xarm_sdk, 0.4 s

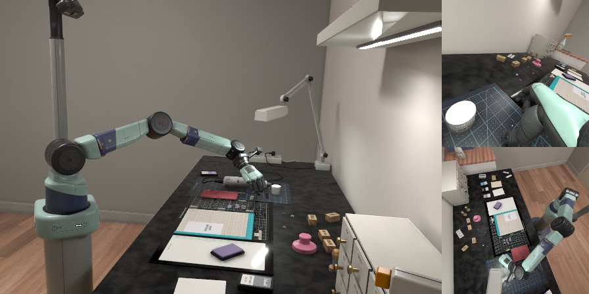R 119 787 25, 21 32 -93, 98 -13 17, 47, tips 15 4 124, 15 89 126, 6 44 74, -10 40 66, -21 39 60. Camera 1474 -85 551, -88 43 -20, 43 90 4
arm.set_servo_cartesian([119.2, 786.7, 24.6, 169.3, -19.6, 86.1])
arm.set_gripper_position(419)
arm.move_thumb(15.4, 4.1, 124.5)
arm.move_index(14.9, 89.0, 125.6)
arm.move_middle(6.0, 43.7, 74.2)
arm.move_ring(-9.7, 40.3, 66.1)
arm.move_little(-21.3, 38.6, 59.5)

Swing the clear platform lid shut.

arm.set_servo_cartesian([99.9, 760.4, 24.6, 169.3, -16.6, 83.0])
arm.set_gripper_position(416)
arm.move_thumb(14.9, 3.7, 124.5)
arm.move_index(14.8, 88.8, 125.6)
arm.move_middle(6.0, 43.9, 73.6)
arm.move_ring(-9.7, 40.3, 65.6)
arm.move_little(-20.7, 39.2, 59.7)
